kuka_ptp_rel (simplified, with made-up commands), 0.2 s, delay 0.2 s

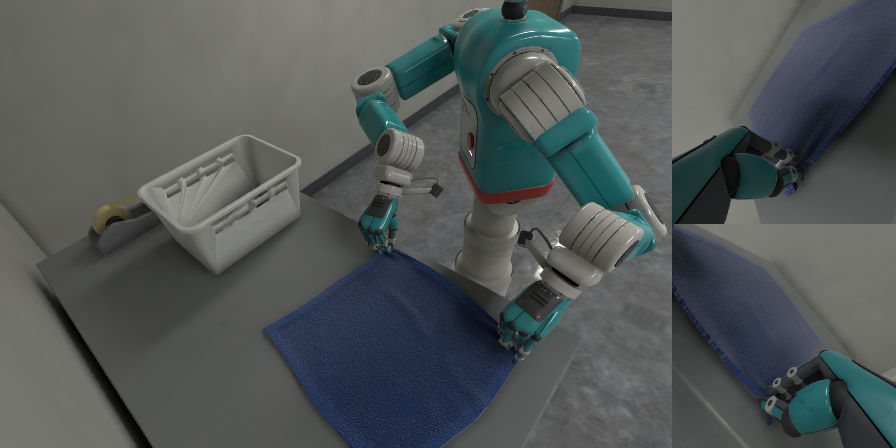R joints 76 -9 -93 92 -140 59 -116, 259 202 12, -5 18 -98, 66 75 10, 0, tips 11 18 81, 14 27 80, 3 26 82, -8 28 80, -18 30 72. L joints -36 13 76 136 59 -83 -4, 122 376 13, 8 -2 -100, -86 -51 -6, 0, tips 9 -24 83, 14 -35 83, 3 -34 83, -9 -30 81, -18 -55 73. Torso joints 411. Camera 301 655 476, 5 -75 -65, -99 3 -11

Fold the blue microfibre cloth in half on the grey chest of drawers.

R: PTP_REL {A1 3.17, A2 1.99, A3 3.16, A4 3.88, A5 1.95, A6 1.00, A7 0.01}
L: PTP_REL {A1 -0.74, A2 6.30, A3 5.12, A4 0.81, A5 6.37, A6 -5.43, A7 4.96}
L: GRIP(0.0)
